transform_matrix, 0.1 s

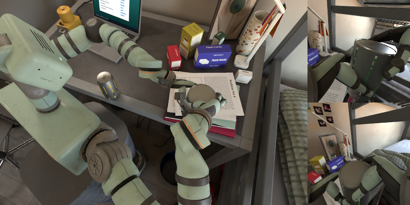R 360 -348 1171, 47 55 -69, 76 -65 0, 81, tips 13 -18 99, 18 96 100, 3 98 100. L 367 -336 1107, -35 -75 -56, -91 42 0, 81, tips 12 9 104, 17 -87 105, 3 -85 105. Camera 65 -401 1645, 36 30 -88, 62 -79 -2
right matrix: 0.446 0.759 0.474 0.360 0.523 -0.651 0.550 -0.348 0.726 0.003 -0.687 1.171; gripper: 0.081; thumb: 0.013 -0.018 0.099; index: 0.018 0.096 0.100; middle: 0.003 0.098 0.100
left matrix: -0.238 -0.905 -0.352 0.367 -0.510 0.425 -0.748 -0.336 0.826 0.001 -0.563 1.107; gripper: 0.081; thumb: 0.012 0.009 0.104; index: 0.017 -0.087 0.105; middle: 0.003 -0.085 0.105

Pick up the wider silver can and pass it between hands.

right matrix: 0.446 0.759 0.475 0.362 0.520 -0.651 0.553 -0.346 0.729 0.001 -0.685 1.169; thumb: 0.013 -0.015 0.100; index: 0.018 0.094 0.100; middle: 0.003 0.096 0.101
left matrix: -0.238 -0.905 -0.352 0.366 -0.509 0.425 -0.749 -0.336 0.827 0.001 -0.562 1.108; gripper: 0.068; thumb: 0.015 -0.032 0.105; index: 0.017 -0.058 0.108; middle: 0.003 -0.072 0.106
